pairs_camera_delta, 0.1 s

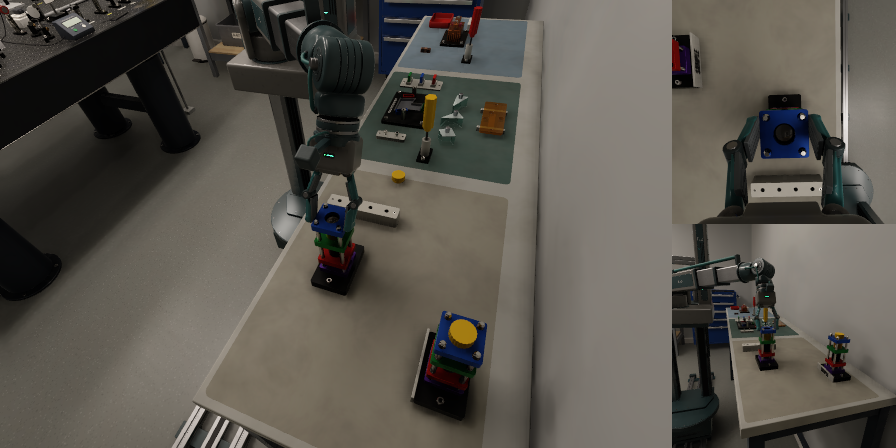R -9 -10 569, -8 90 42, -93 -22 30, 55. Camera 572, -8 -66 -75

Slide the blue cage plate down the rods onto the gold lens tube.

position x=+1 y=+4 z=+4 rotation rx=+0.0 ry=+0.0 rz=+0.0 grip=-9
